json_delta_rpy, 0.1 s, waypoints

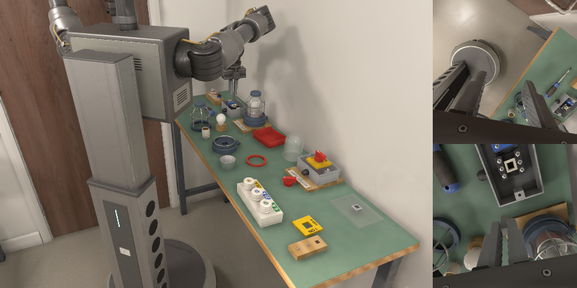R 595 -166 992, -1 0 -100, 61 -79 -1, 9. L 419 310 1296, 0 0 -100, 89 -46 0, 48. Base. Camera -859 -679 1585, 80 34 -50, 38 -93 -2

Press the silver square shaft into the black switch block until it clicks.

{"right": {"position": {"x": 65.4, "y": 20.3, "z": -36.4}, "rotation": {"roll": 0.1, "pitch": -0.6, "yaw": 5.8}, "grip": 0.00}, "left": {"position": {"x": 0.0, "y": 0.0, "z": -0.1}}, "base": {"forward": 0.0, "left": 0.0, "turn_left": 0.1}}
